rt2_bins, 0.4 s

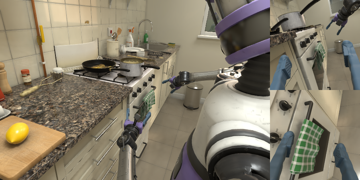R 359 -748 841, 55 -57 -61, -74 -1 -67, 80. L 419 -286 850, 14 -98 17, -99 -14 0, 100. Camera 158 451 1325, 33 -85 -40, -92 -38 4

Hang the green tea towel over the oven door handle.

1 128 128 128 128 128 128 51 128 128 128 128 128 128 0
